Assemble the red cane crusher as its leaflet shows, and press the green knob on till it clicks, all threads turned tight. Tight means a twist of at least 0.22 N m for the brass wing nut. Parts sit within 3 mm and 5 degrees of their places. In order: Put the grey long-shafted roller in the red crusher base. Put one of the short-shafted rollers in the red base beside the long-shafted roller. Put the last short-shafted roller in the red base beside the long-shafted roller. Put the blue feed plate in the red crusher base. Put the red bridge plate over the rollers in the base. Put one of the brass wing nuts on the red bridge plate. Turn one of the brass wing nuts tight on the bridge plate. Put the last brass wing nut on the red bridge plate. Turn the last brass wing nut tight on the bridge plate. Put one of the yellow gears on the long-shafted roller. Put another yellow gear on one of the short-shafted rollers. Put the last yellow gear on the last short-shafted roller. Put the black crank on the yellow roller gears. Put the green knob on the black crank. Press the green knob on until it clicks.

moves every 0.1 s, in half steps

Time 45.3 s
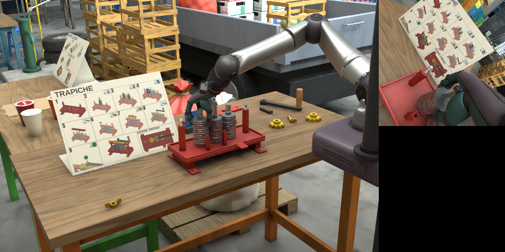C522 R506643611505600508418500557045t512517624i524577625m507578626r490543556l478542551e606569629

R503502500
R504504499
R504504499
hold
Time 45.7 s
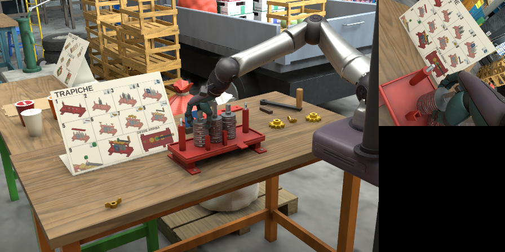C522 R506644611505600508418500557045t513517624i524577625m507578626r490543556l478542551e606570630

R503498500
R503490500
Rt505541486m499479493
hold
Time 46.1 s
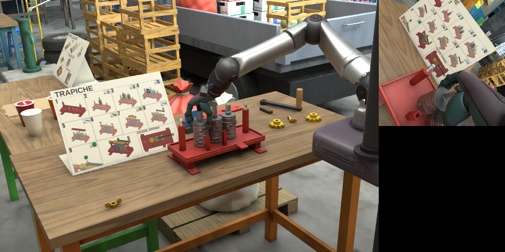C522 R506644611505600508418500557045t514517624i524577625m506578626r490543556l478542551e606570629

hold
hold
hold
R503500500t505538488i497481496m500481494
Rt502518497i499491499m500491498
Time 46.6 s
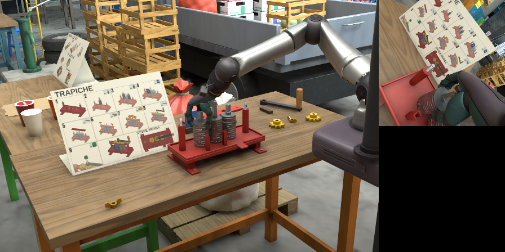C522 R506644611505600508418500557045t514516624i524577625m506578626r490543556l478542551e606570629

R503498500t499500500i500501500m500501500
Rt500498500i500503500m500503500
Rt500496500i500504500m500505500
Rt500488499i500512499m500512499r500499502l500499501
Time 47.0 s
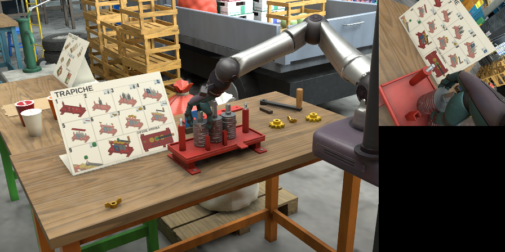C522 R506644611505600508418500557052t514513625i524580626m506581626r490543556l478542551e606570629

Ri500509499m500508499r500498506l501498505
Rt500495500i499504500m500503500r500499504l500499503
Rt501501500m500499500r500497504l501498505
Rr500498504l500499504
